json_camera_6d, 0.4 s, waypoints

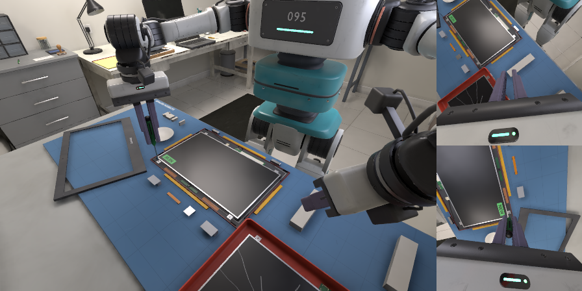R -179 -21 594, 2 79 61, -91 27 -32, 13. L 174 101 393, -12 40 91, 96 -19 21, 16. Base. Camera 443, -2 -79 -61
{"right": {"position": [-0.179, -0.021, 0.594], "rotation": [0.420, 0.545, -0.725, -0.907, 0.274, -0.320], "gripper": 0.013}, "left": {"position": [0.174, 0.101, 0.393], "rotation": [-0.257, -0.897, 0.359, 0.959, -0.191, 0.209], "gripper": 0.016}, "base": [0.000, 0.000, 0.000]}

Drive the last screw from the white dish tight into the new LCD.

{"right": {"position": [-0.179, -0.024, 0.593], "rotation": [0.943, 0.184, -0.277, -0.332, 0.583, -0.742], "gripper": 0.000}, "left": {"position": [0.174, 0.101, 0.393], "rotation": [-0.257, -0.897, 0.359, 0.959, -0.191, 0.209], "gripper": 0.016}, "base": [0.000, 0.000, 0.000]}
